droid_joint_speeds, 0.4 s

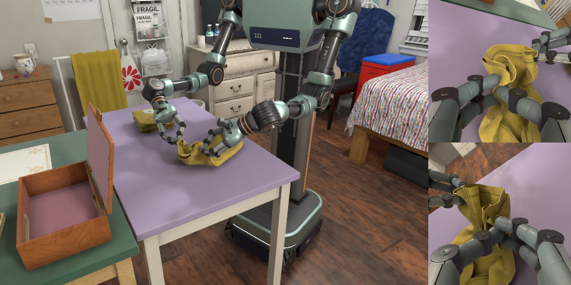R joints 27 1 70 55 -79 45, 620 -61 89, 25 80 -55, 74 -52 -41, 0, tips 0 -4 141, 12 3 144, -12 7 145. L joints 16 -2 86 47 -71 58, 606 55 89, 43 -72 -54, -60 -68 42, 0, tips 0 5 141, 12 -7 145, -12 -6 144. Torso joints 714. Base. Camera 1228 676 563, -65 -60 -46, -67 74 -3

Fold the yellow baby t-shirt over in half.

[-0.10, 0.06, 0.11, 0.23, -0.04, -0.43, 1.00, 0.000, 0.000, 0.000, 0.000, 0.000, 0.000, 0.000, 0.000, 0.000, -0.12, 0.06, 0.11, 0.26, 0.01, -0.47, 1.00, 0.000, 0.000, 0.000, 0.000, 0.000, 0.000, 0.000, 0.000, 0.000, 0.000, 0.000, 0.000, 0.000]
